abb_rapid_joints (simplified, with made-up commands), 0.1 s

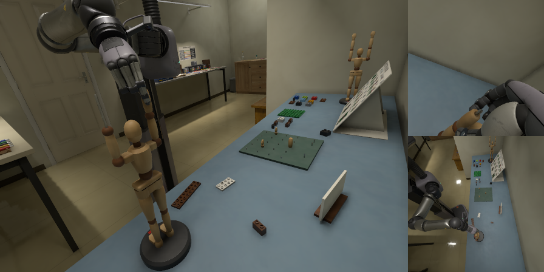R joints 81 133 101 108 -99 -55 45, 248 -593 1078, 19 8 -98, 50 -87 2, 14, tips 12 21 105, 13 58 105, 6 37 61, -8 34 55. Torso joints 827. Base. Camera 432 -922 1143, -22 89 -40, 98 19 -12
MoveAbsJ [80.7,133.0,101.1,108.2,-99.3,-55.4,44.8], v10, fine, tool0;
g_MoveTo 14.3;
Set_thumb [12.4,20.5,104.6];
Set_index [13.1,58.1,105.2];
Set_middle [5.7,36.8,61.2];
Set_ring [-8.4,33.8,54.9];
Set_torso [827.0];
Set_base [0.0,0.0,0.0];

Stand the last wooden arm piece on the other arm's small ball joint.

MoveAbsJ [80.6,133.0,102.2,107.7,-98.6,-56.3,44.1], v50, fine, tool0;
Set_thumb [12.6,20.3,104.6];
Set_index [13.1,57.3,105.2];
Set_middle [5.6,36.9,61.2];
Set_ring [-8.4,33.9,55.2];
Set_base [0.1,0.0,0.0];
